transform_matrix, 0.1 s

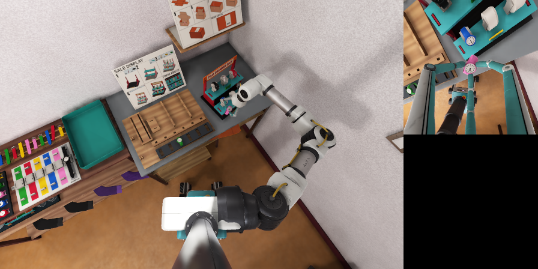R 589 -189 151, 20 16 -97, -43 -87 -24, 29, tips 0 -22 199, 18 10 199, -18 10 199. Base. Camera 36 -10 1154, 36 0 -93, -2 -100 0
matrix: 0.879 -0.434 0.198 0.589 -0.466 -0.869 0.165 -0.189 0.101 -0.237 -0.966 0.151; gripper: 0.029; thumb: 0.000 -0.022 0.199; index: 0.018 0.010 0.199; middle: -0.018 0.010 0.199
base: 0.000 0.000 0.000

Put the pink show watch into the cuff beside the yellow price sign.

matrix: 0.648 -0.710 0.277 0.617 -0.762 -0.608 0.224 -0.233 0.009 -0.356 -0.934 0.163; gripper: 0.014; thumb: 0.000 -0.013 0.196; index: 0.007 0.003 0.195; middle: -0.008 0.003 0.195
